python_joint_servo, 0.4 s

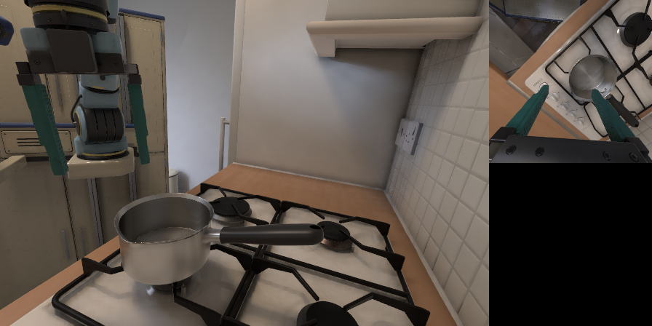R joints 70 21 -20 91 13 70 -2, 225 -649 207, 9 0 -100, 100 -2 9, 80. Torso joints 669. Camera 266 -967 298, 41 86 -29, 91 -41 7
arm.servo_j([1.221, 0.360, -0.354, 1.593, 0.226, 1.214, -0.043])
arm.gripper.move(0.080)
torso.move(0.669)

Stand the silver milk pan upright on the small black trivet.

finish()
